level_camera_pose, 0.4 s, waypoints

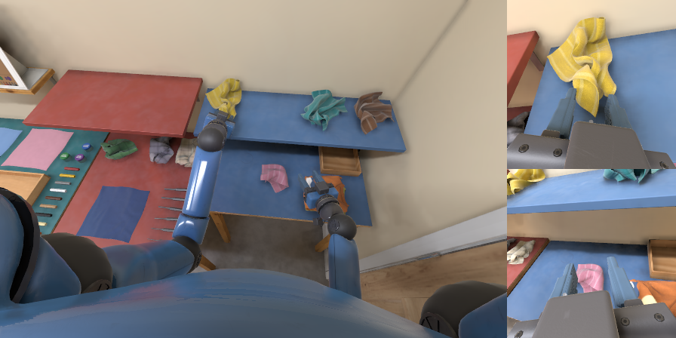R 193 670 371, -23 34 91, 97 0 24, 45. L -110 591 585, 5 47 88, 93 30 -21, 43. Base. Camera 1754, 0 86 52, 100 0 0
R548667343477534591597500524045 L472648396505547588593530479043 B500500500

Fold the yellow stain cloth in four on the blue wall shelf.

R548667343477534591597501524045 L472648397502547588593531481043
